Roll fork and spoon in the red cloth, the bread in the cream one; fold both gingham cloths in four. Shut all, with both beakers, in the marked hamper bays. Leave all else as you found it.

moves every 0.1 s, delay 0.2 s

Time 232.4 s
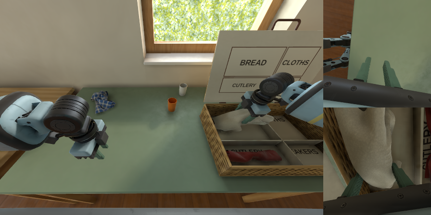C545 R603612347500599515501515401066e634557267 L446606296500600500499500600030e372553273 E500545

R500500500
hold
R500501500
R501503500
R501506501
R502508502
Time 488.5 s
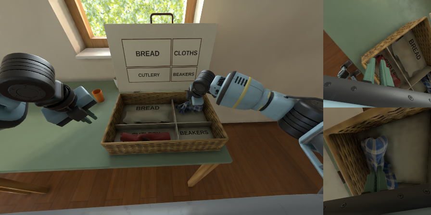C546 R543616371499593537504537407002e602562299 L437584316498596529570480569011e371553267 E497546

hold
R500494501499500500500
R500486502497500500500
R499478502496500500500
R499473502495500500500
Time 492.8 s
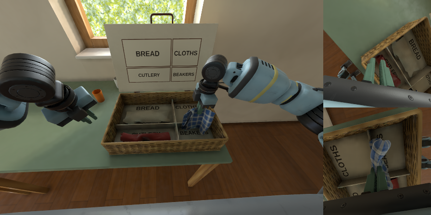C546 R544600340500600500505500400002e608555297 L437584316498596529570480569011e371553267 E497546

R500509514
R500510513
R500510513
R499510514
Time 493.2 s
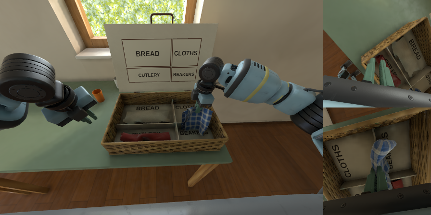C546 R544604345500600500505500400002e605556298 L437584316498596529570480569011e371553267 E497546

R499510514
R499511513
R500511512
R500510512
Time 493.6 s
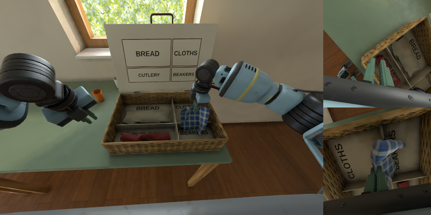C546 R543608351500600500505500400002e602558300 L437584316498596529570480569011e371553267 E497546

R500510513
R499511513e491501504
R499511513e491501504
R499511513e491501503
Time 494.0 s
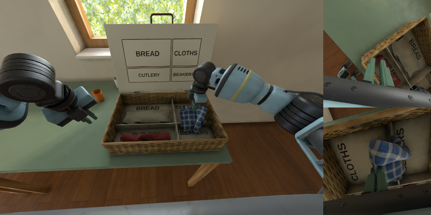C546 R543613356500600500505500400002e598560301 L437584316498596529570480569011e371553267 E497546

R499511512e491503502
R500512512501500501500
R500513512502500500500
R500512512
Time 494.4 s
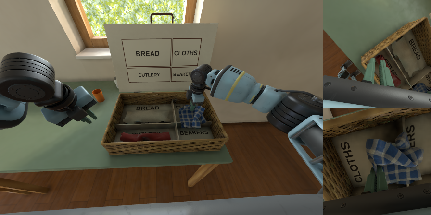C546 R543618361500600500505500400002e594561303 L437583316498596530570480569011e371553267 E497546

R499510509501500500500
R499507507501500500500
R500503504
hold
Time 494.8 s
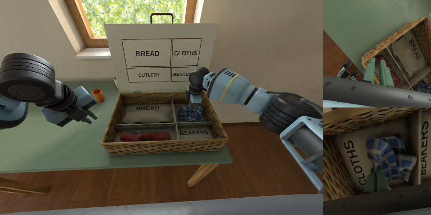C546 R543623366500600502505502400002e590563304 L437584316498596529570480569011e371553267 E497546

hold
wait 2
R500502502501500500500
R500505505502500501500
R500508507502500501500
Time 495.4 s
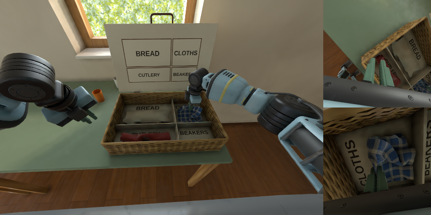C546 R543624367500600503505503400002e589563304 L437584316498596529570480569011e371553267 E497546

R500509509503500500500
R500510509503500500500
R500510508503500500500
R500508507503500500500
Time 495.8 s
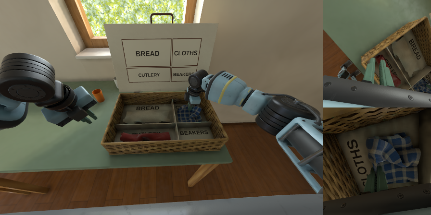C546 R542626370499600506505506400002e588565304 L437584316498596529570480569011e371553267 E497546

R499507505
hold
hold
hold
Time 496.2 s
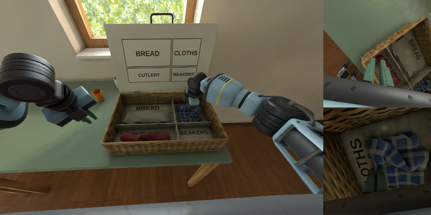C546 R542630373499600510505510401002e586566304 L437584316498596529570480569011e371553267 E497546

hold
R501501500500500500517
hold
R500500501
R500498503501500500505
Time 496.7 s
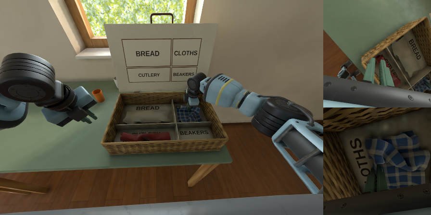C546 R542630373499600510505510401005e586566304 L437584316498596529570480569011e371553267 E497546

R500496506504501500500
R500495508508501500500
R499493509509500501500
R500491509509500501500
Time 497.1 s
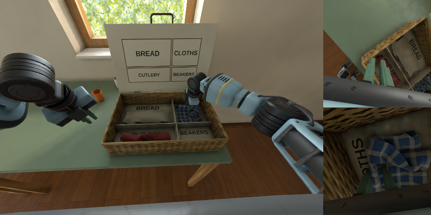C546 R543630374500599512504512401024e587566304 L437584316498596529570480569011e371553267 E497546

R500487507506500500500
R500484502503500500500
R500479496
R501476489e512486499
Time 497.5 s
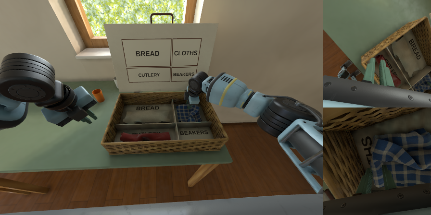C546 R542626378499597524504524403024e590565303 L437584316498596529570480569011e371553267 E497546

R501473480497500500500
R501473475494500500500
R500478476493500500500
R501486481493500499500
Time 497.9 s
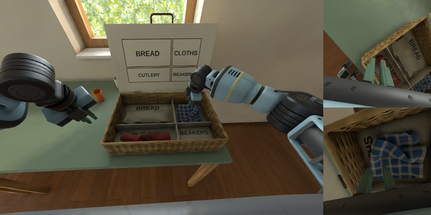C546 R542617375499597525504525403024e595560302 L437584316498596529570480569011e371553267 E497546

R501493490
R500498497
hold
hold
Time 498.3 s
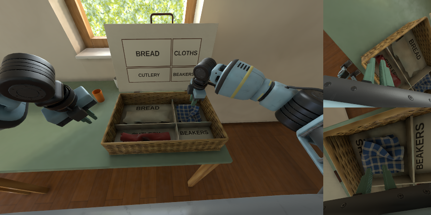C546 R543609366500599516504516401024e598557302 L437584316498596529570480569011e371553267 E497546

R500501499499496500523
R499501497499491500500
R499502495499487499500
R499503494498485498500
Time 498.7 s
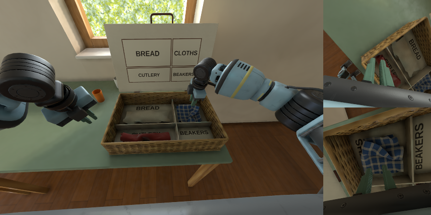C546 R543609365499599515506515401028e598557302 L437584316498596529570480569011e371553267 E497546

R499504494498484498500
R499504494498483499500
R499504494498483499500
R499503494498483498500
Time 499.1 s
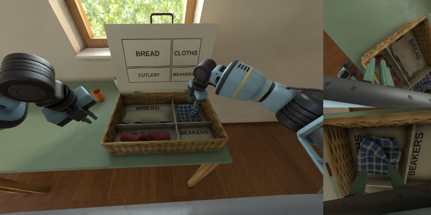C546 R542610363499599513524513404047e598558301 L437584316498596529570480569011e371553267 E497546

R499503494498483498500
R499503494498483498500e501497500
R499504493498483498500
R499503494498484498500
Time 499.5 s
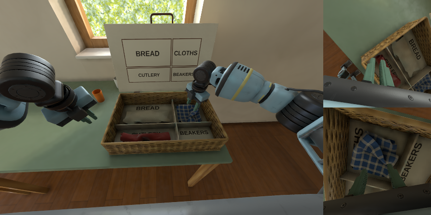C546 R542612360498600509551509414047e599558301 L437584316498596529570480569011e371553267 E497546

R499503494498484499500
R499504494498483499500
R500505494499483499500
R499505495499483499500
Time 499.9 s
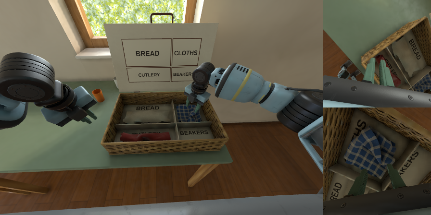C546 R542613357499600506571505430047e599558301 L437583316498596529570480569011e371553267 E497546

R500506496499483500500
R499506496499484500500
R500506495499484499500
R500506495499483499500
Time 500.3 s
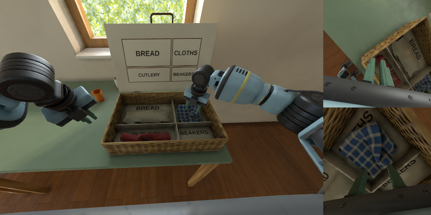C546 R541615355499600504587503450047e599559301 L437583316498596529570480569011e371553267 E497546

R500506496499483500500e501499500
R500506496499483500500
R500505496499483500500
R499506495499484500500
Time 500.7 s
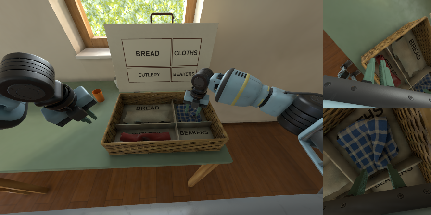C546 R541617353499600502595502470047e600559300 L437583316498596529570480569011e371553267 E497546

R499508496499485499500
R500510497499486499500
R500512498499491500500
R500512499
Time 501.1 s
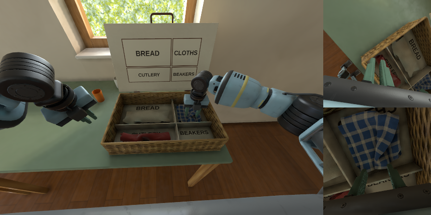C546 R541620351499600501600501497047e600560300 L437583315498596529570480569011e371553267 E497546

R500508500
R500503500
hold
hold
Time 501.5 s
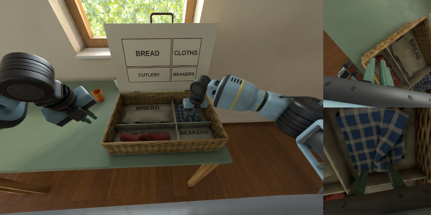C546 R541625351500600499600500505047e599562300 L437583315498596529570480569011e371553267 E497546

R500502500
R500505500
R500509500
R500511501
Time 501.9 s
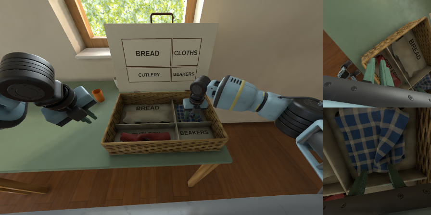C546 R541626351500600500600501505047e600562300 L437583315498596529570480569011e371553267 E497546

R500511500501501500500
R500511500
R500509500500500499500
R499507500
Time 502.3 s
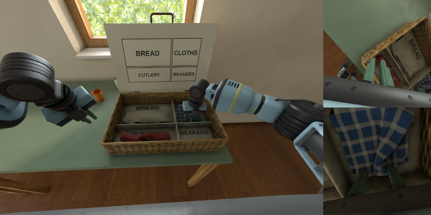C546 R541630351499600500600500504047e599565300 L437583315498596529570480569011e371553267 E497546

hold
hold
hold
hold
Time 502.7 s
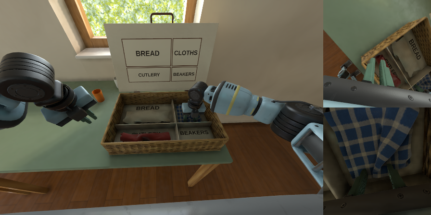C546 R541632351500600500600500505047e598566300 L437583315498596529570480569011e371553267 E497546

R500501500
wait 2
R501501500500500500506
R502501500
R504501500500500500510
R504501500
R503501500500500500506
